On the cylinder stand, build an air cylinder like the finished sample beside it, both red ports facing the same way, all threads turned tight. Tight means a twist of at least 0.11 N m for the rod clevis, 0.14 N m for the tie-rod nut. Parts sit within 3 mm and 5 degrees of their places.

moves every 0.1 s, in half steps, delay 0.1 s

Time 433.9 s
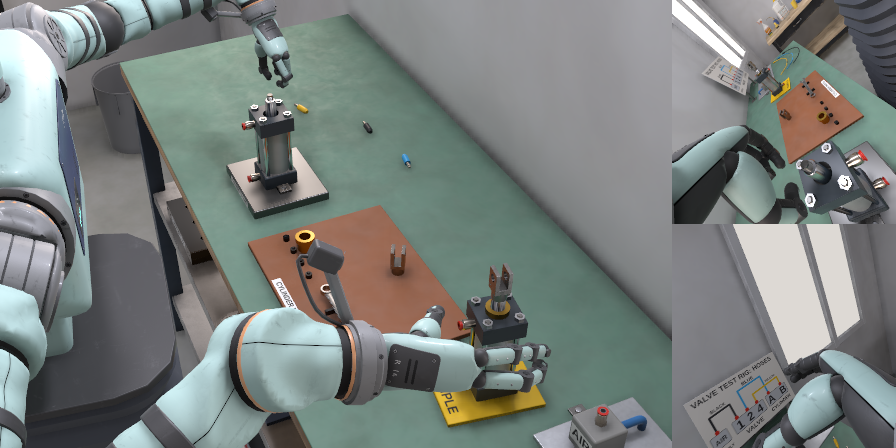C538 R524641397555539574581496441081t513490603i518589604m503590605e424652340 L461710625500600501435499576011t514477591i514444591m506464563e393669601

L492498486498464499500
L492498486500464500500
L493498484500464500500
L495498485498464499500
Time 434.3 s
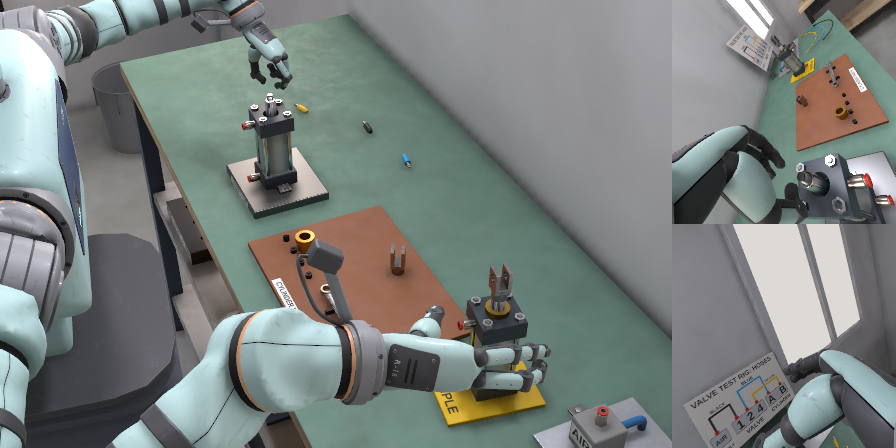C538 R524641397556539574581496441081t513490603i518589604m503590605e424652340 L460710622500600501418499557011t514478591i514444591m506464563e381671600

L494496487499464497500
L492498486500464500500
L492498486500464500500
L494496487500464500500e468504491
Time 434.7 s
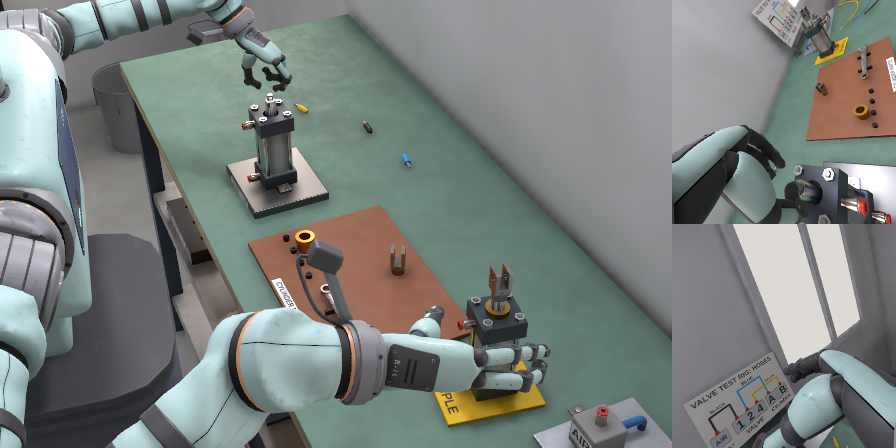C538 R524641397556539574581496441081t513490603i518589604m503590605e424652340 L458710619500600500404500529011t514478591i514444591m506464563e372671599

L495498485500466500500
L495500485500466500500
L495500488498464499500
L496502491498464499500
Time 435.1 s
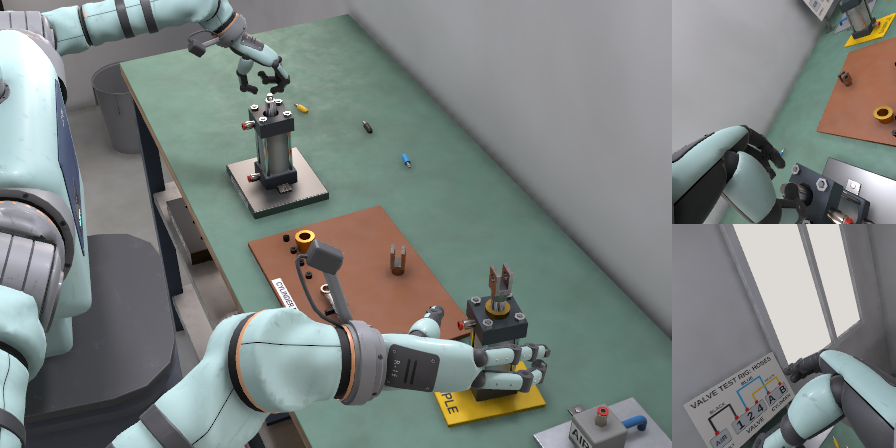C538 R524641397556539574581496441081t513490603i518589604m503590605e424652340 L457710616500600500400500501011t514478591i514444591m506464563e366672597

L495502493500470500500
L495506493500478500500
L497518494500488500500
L497530494
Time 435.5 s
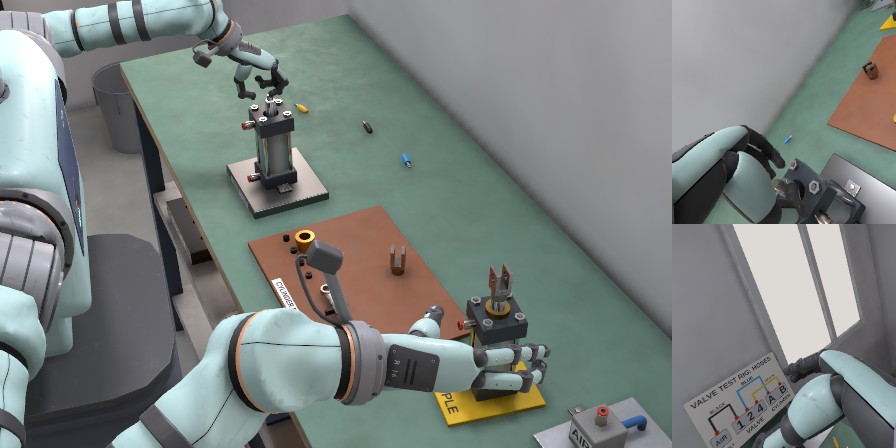C538 R524641397556539574581496441081t513490603i518589604m503590605e424652340 L457712614500600500402500481011t514478591i514444591m506464563e362672596

L498536496
L500538500
L500534500
L500526500e503522488
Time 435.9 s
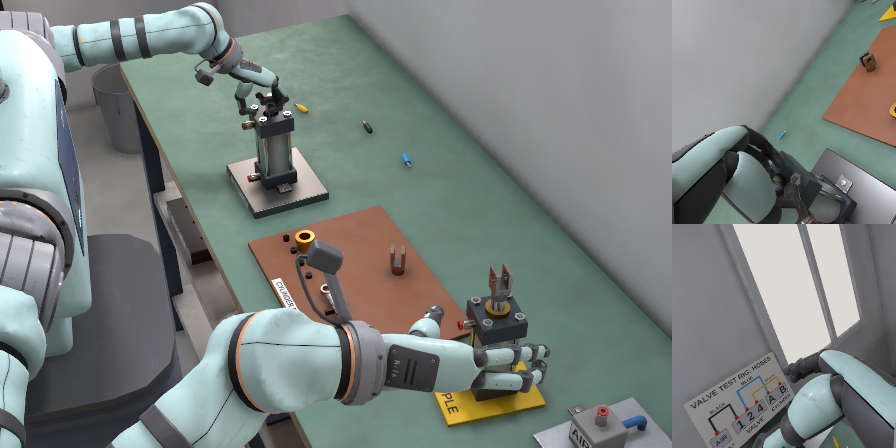C538 R524641397556539574581496441081t513490603i518589604m503590605e424652340 L456719614500600500402500480011t514478591i514444591m506464563e362676594

L500514500
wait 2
Lt500499500i500500501
Lt500495500i500504501
hold
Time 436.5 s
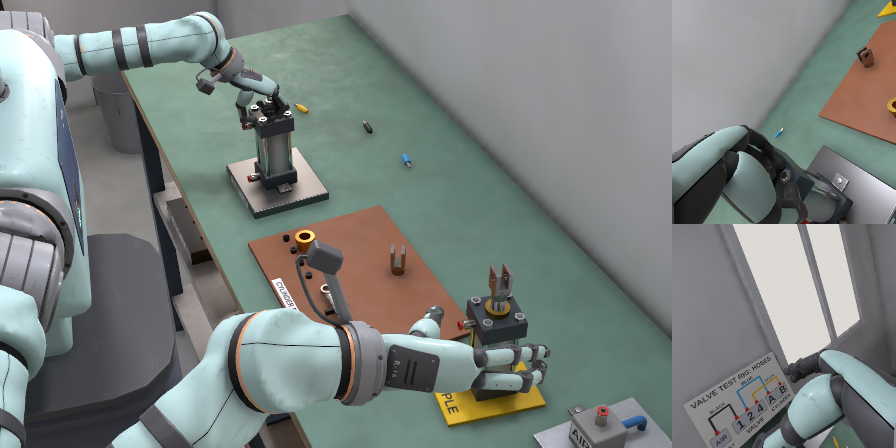C538 R524641397556539574581496441081t513490603i518589604m503590605e424652340 L456723614500600500402500480011t514478591i514444591m506464563e363679592

Li500505500
Li500505500
Lt500503500i501505500
Li501505500
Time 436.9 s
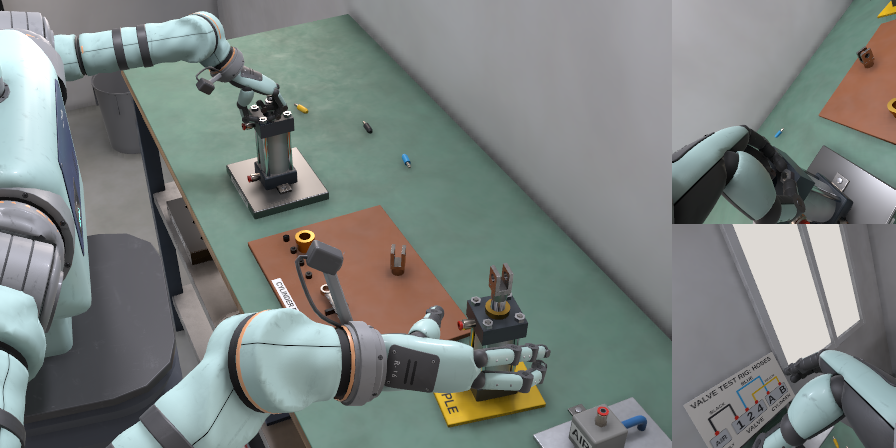C538 R524641397556539574581496441081t513490603i518589604m503590605e424652340 L456723614500600500402500480005t514473591i515449592m506464563e363679592

Lt501497498i501504498m500500499
Lt501488494i502511493m500500497
Lt503480489i504516487
Lt502481489i504518487m500500497
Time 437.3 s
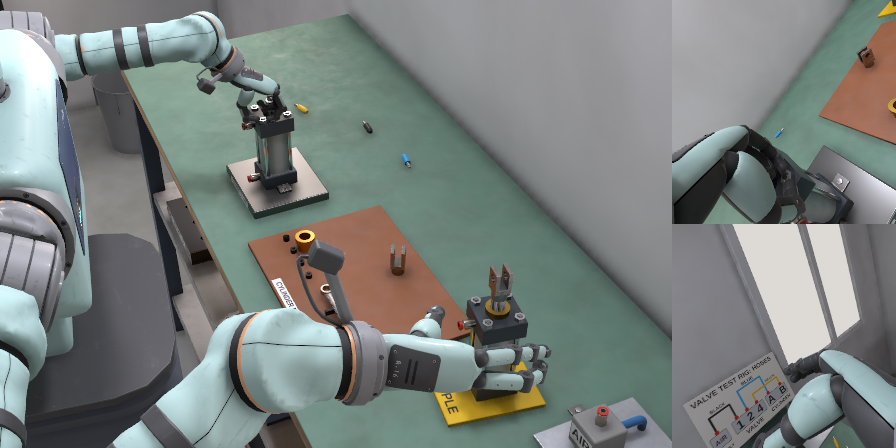C538 R524641397556539574581496441081t513490603i518589604m503590605e424652340 L457723614500600500402500480003t515473590i515452591m506464562e363679592

Lt503479488i505519486m500500497
hold
Li505520485m500500497
hold
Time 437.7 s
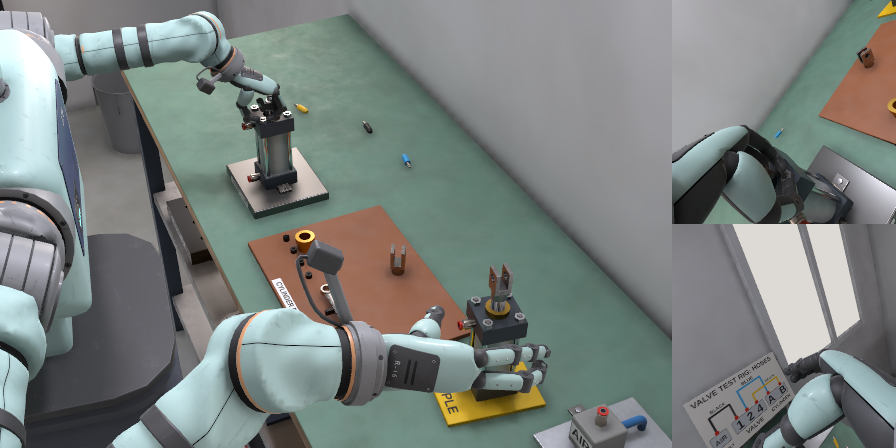C538 R524641397556539574581496441081t513490603i518589604m503590605e424652340 L456723614500600500402500480002t514472590i515451592m506463558e363679592

hold
L497498501500508500500m500500498
L499498502500518500500
L500498500500524500500
L500498500500526500500m500499498
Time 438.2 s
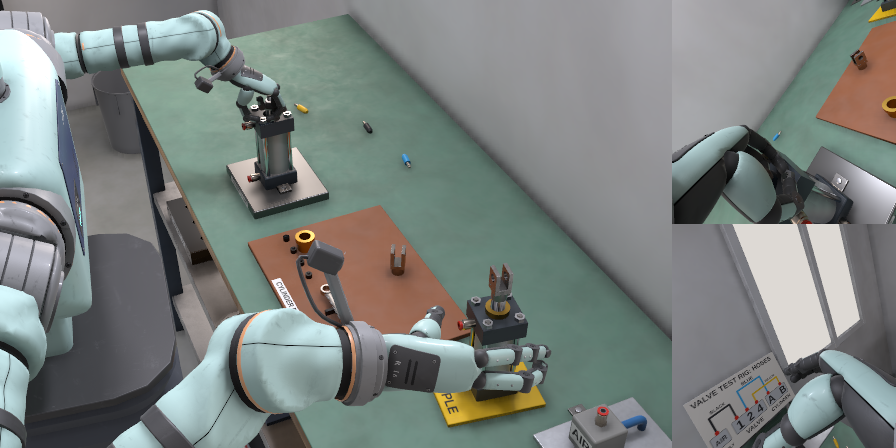C538 R524641397556539574581496441081t513490603i518589604m503590605e424652340 L456723614500600500401500487002t515472590i515451592m506463555e363678593

L500498500500526500500
L499500497500526500500
L499500497500528500500
L499500497500528500500
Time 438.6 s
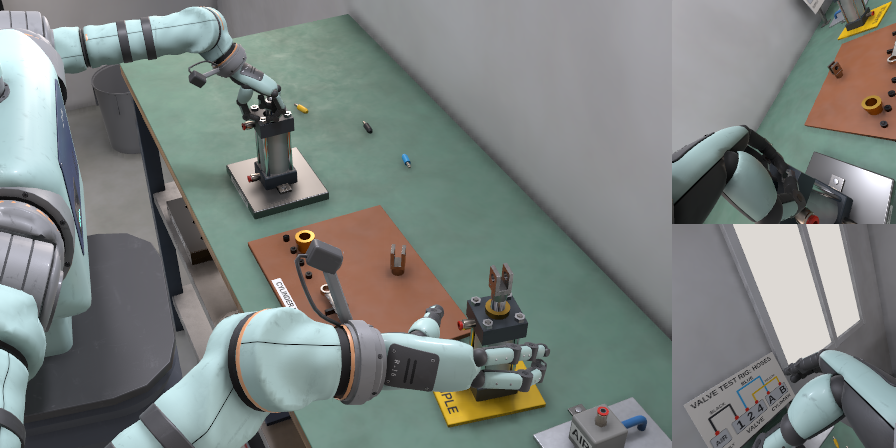C538 R524641397556539574581496441081t513490603i518589604m503590605e424652340 L456723614500600500400500507003t516472590i515451592m506462553e365677594

L499500497500526500500
L499500497500526500500
L499500497500528500500
L499500497500528500500
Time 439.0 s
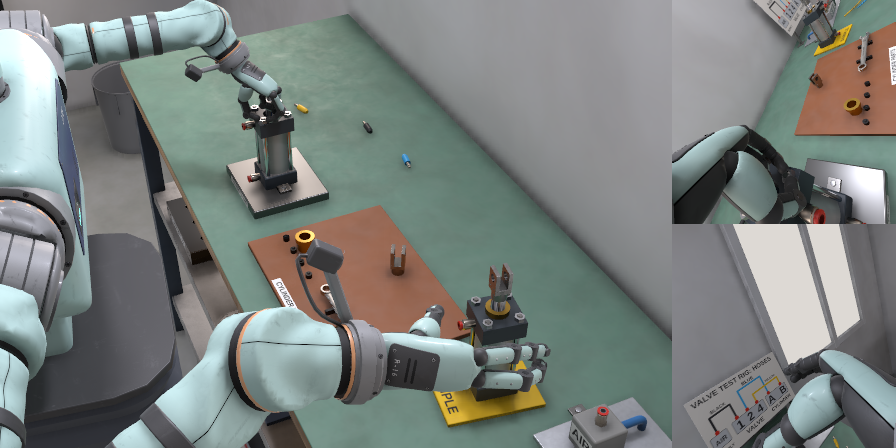C538 R524641397556539574581496441081t513490603i518589604m503590605e424652340 L457723614500600500404500527003t517472590i515451592m506462553e368676595

L499500497500528500500
L499500497502528501500t498480487
L498500496502528501500
L498502496500528500500
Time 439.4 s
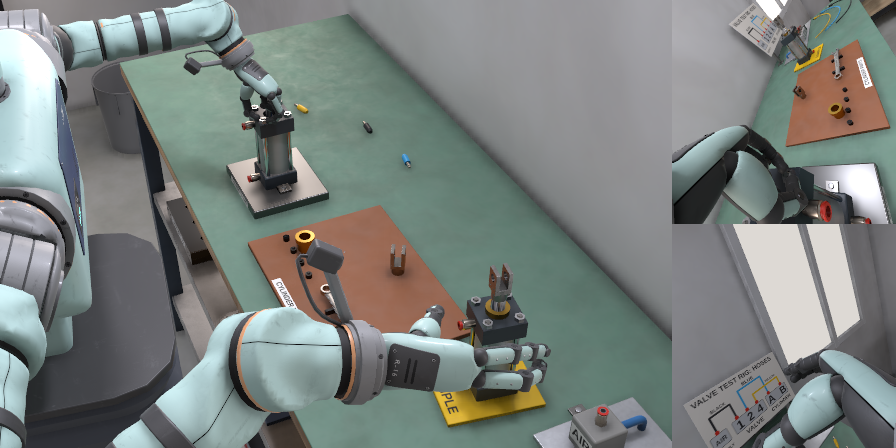C538 R524641397556539574581496441081t513490603i518589604m503590605e424652340 L457723614500600500411500546003t519473590i515451592m506462553e372676596

L499502497500520500500
hold
Li505521483
L498502499500502500500
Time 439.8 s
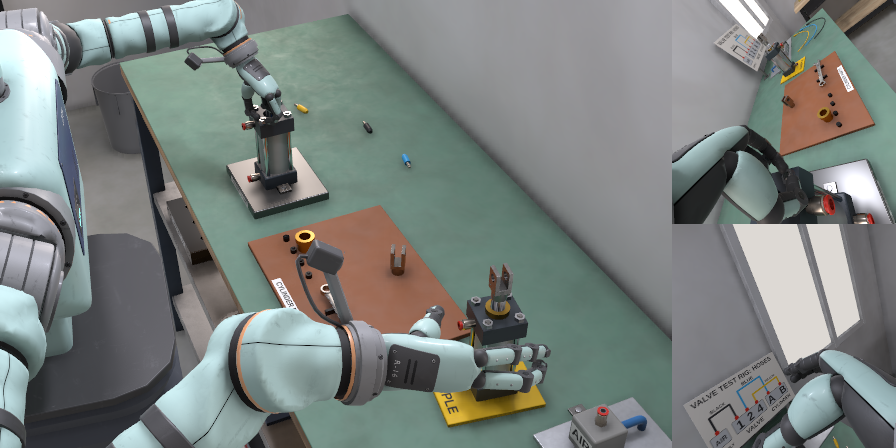C538 R524641397556539574581496441081t513490603i518589604m503590605e424652340 L457723613500600500418500558003t519473590i515451592m506462553e375676597

hold
L500498500500500500500
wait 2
Lt496480487
hold
Lt498488494i503513492
Lt499499499i500502499
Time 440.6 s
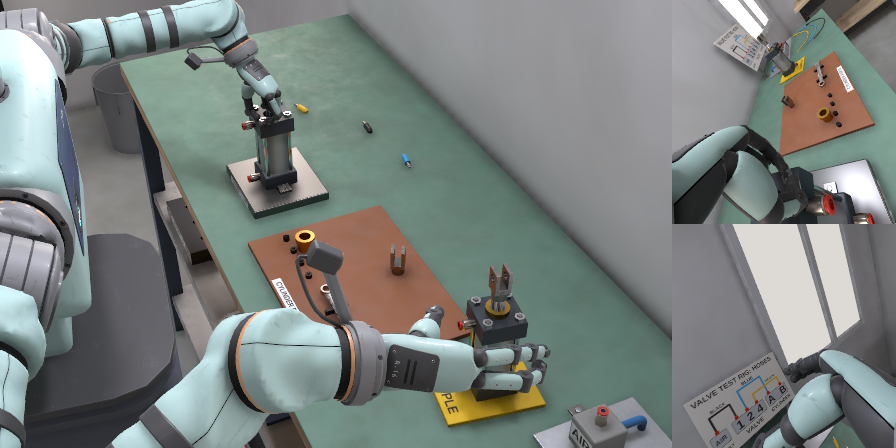C538 R524641397556539574581496441081t513490603i518589604m503590605e424652340 L457723613500600500419500558003t519473591i515451592m506462553e375676597

Lt500501500i500499500
Lt500502500i500498500
Lt500503500i500497500
Lt500503500i500497500
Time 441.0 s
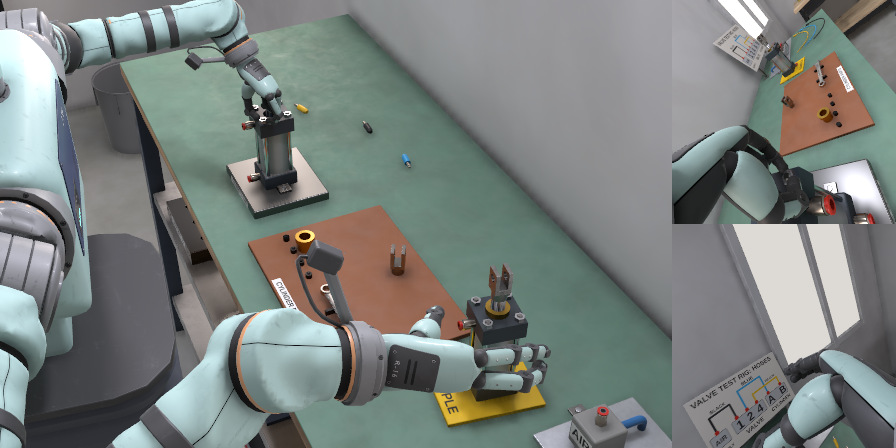C538 R524641397556539574581496441081t513490603i518589604m503590605e424652340 L457723613500600500419500558006t519474591i515450592m506462553e375676597

Lt498506500i499492499m500501503
Lt497503500m500500505
Lt496501500i499496500m500500505
Lm500500505
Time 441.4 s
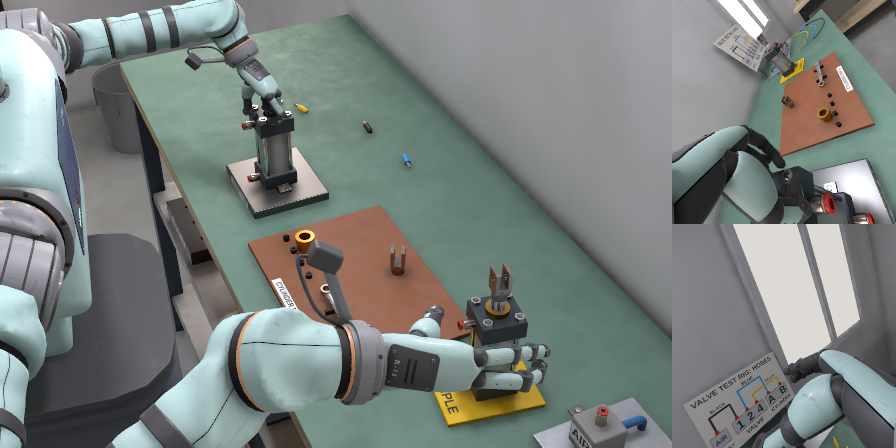C538 R524641397556539574581496441081t513490603i518589604m503590605e424652340 L457723614500600500419500558013t517479591i514443591m506463556e375676597

Lt498499500i500501500m499500504
Lm499501504
hold
Li500501500
hold
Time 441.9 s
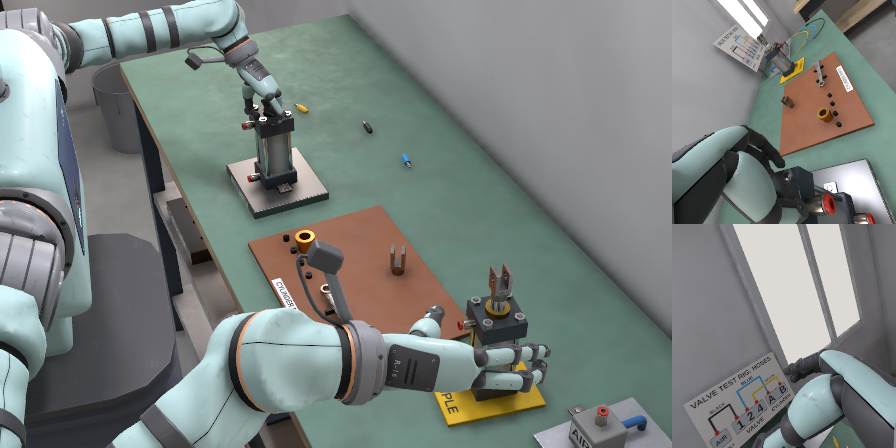C538 R524641397556539574581496441081t513490603i518589604m503590605e424652340 L457723614500600500419500558012t515478591i514443592m505464562e375676597

L498498499500498500500
L498500499500494500500
L498500499500486500500
L498498499500478500500
L498498499500474500500
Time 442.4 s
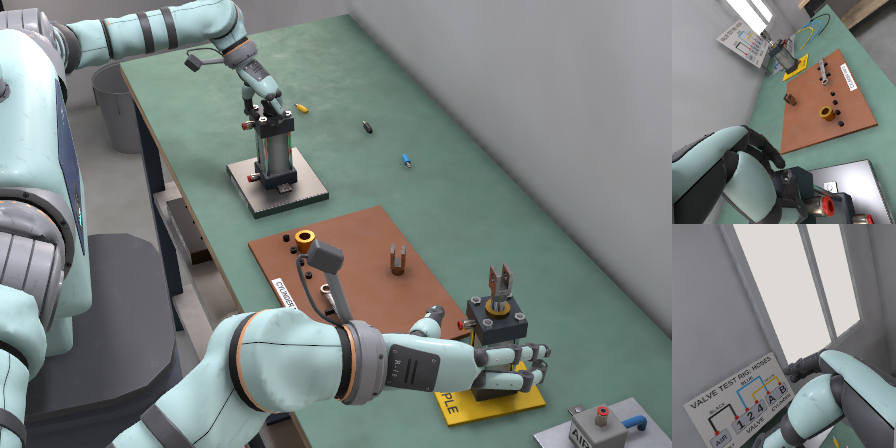C538 R524641397556539574581496441081t513490603i518589604m503590605e424652340 L457723613500600500416500554011t514477590i514443592m505464562e374676597

L499498502500470500500
L499496502500470500500
L499496502500472500500
L499498502500476500500
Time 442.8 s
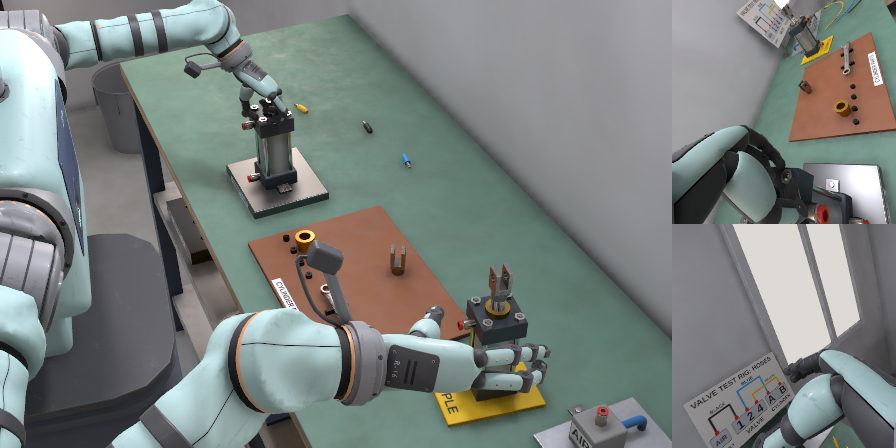C538 R524641397556539574581496441081t513490603i518589604m503590605e424652340 L457723614500600500407500536011t515478591i514444592m505464562e369676596

L500498500500484500500
L500498500500490500500
hold
hold
